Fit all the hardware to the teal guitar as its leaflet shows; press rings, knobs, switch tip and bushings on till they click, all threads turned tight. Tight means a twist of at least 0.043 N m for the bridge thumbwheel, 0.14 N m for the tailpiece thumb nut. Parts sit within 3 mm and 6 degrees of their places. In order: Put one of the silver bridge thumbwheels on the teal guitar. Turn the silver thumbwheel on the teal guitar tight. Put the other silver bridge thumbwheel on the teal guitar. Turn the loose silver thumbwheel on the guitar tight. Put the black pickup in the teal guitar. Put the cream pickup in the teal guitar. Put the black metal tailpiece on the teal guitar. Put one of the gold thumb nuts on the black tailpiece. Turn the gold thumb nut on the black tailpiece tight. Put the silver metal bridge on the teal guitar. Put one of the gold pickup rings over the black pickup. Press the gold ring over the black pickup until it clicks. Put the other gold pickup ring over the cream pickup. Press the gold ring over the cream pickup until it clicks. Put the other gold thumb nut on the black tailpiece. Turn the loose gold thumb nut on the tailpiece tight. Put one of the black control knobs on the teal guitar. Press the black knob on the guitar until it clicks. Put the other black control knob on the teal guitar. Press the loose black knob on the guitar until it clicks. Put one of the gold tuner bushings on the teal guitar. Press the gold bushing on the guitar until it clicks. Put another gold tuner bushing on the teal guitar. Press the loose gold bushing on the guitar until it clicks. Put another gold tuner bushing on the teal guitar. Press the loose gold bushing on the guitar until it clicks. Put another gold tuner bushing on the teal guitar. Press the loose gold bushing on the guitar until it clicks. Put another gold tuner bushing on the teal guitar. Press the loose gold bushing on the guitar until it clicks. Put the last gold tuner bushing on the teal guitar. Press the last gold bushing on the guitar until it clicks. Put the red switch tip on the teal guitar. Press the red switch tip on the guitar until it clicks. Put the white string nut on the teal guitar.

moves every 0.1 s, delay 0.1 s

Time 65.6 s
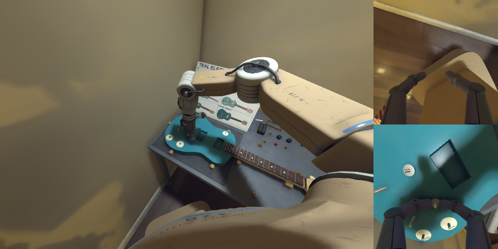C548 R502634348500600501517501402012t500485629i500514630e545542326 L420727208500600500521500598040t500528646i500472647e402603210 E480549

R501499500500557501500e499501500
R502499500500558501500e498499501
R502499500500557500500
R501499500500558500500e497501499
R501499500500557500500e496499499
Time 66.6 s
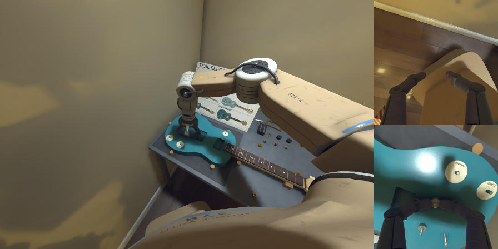C548 R501634348500600500406500535012t500485629i500514630e545542326 L420727208500600500521500598040t500528646i500472647e403603210 E480549

R502499500500557500500e499501499
R502499500500556500500e498500499
R502499500500550501500
R502499499500540500500t500505497i500490495
R502499499500524500500t500502499i500497498
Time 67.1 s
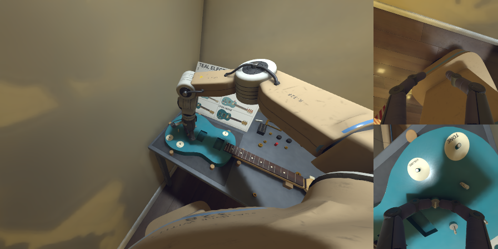C548 R501634348500600500473500596012t500485630i500513630e545543326 L420727208500600500521500598040t500528646i500472647e403603210 E480549

Rt500499500i500501500
Rt500497500i500503500
Rt500495500i500505500
Rt500494500i500506500
Rt500497500
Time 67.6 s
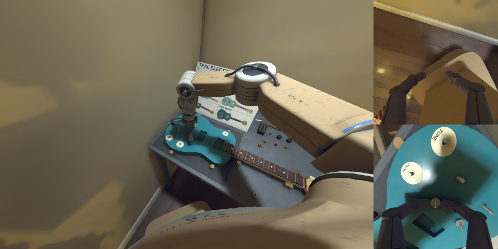C548 R502634348501600500480500598021t500480630i500518630e545544326 L420727208500600500521500598040t500528646i500472647e403603210 E480549

hold
R501499499500498500500
R501499499500485500500e496496500
R500499499500470500500
R500498499500458500500
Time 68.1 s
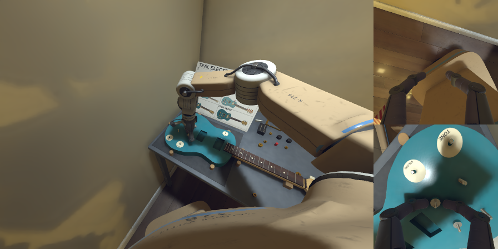C548 R502634348501600500458501591025t500479630i500521630e544542326 L420727208500600500521500598040t500528646i500472647e402603210 E480549

R501498499500452500500
R502499499500448500500e497489499
R501499499500448500500
R501498499500448500500
R501498499500448500500
